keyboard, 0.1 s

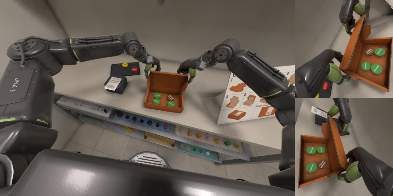R 203 379 412, 2 100 0, -63 1 78, 30, tips 14 15 125, 15 77 125, 6 43 74, -10 40 67, -21 39 60. L 26 381 446, -2 100 -1, -81 -2 -59, 46, tips 14 -16 125, 24 -77 125, 7 -78 125, -10 -40 66, -21 -39 59. Base. Head 8 54. Camera 1413, 0 81 59, 100 0 0

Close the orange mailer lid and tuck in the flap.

R> a2 f2 s5 i1 j1 x2 L> f2 s6 i1 l1 x1
